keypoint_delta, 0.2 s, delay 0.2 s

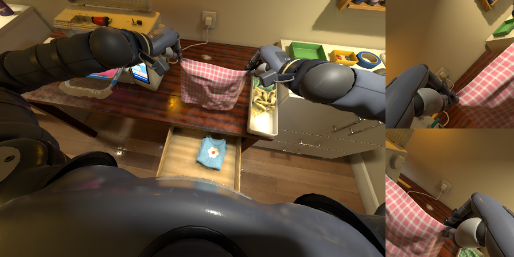R 184 318 353, -22 89 40, -8 -43 90, 0, tips 14 44 124, 22 51 126, 4 48 125, -12 47 121, -28 49 109. L -50 304 398, 25 90 37, -51 44 -74, 0, tips 12 -56 121, 22 -48 125, 2 -48 126, -12 -47 122, -28 -49 110. Base. Camera 801, 0 91 42, 100 0 0

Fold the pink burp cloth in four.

R497496497508501502507500502t506536479i496476488m501490495r500500500l500500500 L494508498497501499497501499t507474484i497520489m503512492r500500500l500500500 B500500500
